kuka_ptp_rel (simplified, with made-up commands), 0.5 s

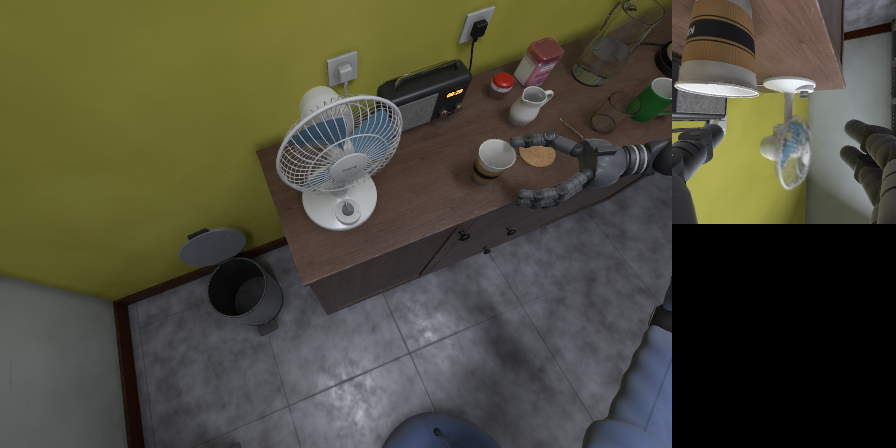R joints 129 129 -70 107 -84 33 -24, 312 -826 985, 91 28 -29, -29 96 2, 127, tips 0 -76 177, 15 74 178, -15 74 178. Torso joints 367. Camera 514 -309 1615, 20 -34 -92, -91 -40 -5

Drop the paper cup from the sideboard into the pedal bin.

PTP_REL {A1 -12.52, A2 3.27, A3 4.95, A4 -2.61, A5 1.42, A6 -7.75, A7 0.56}
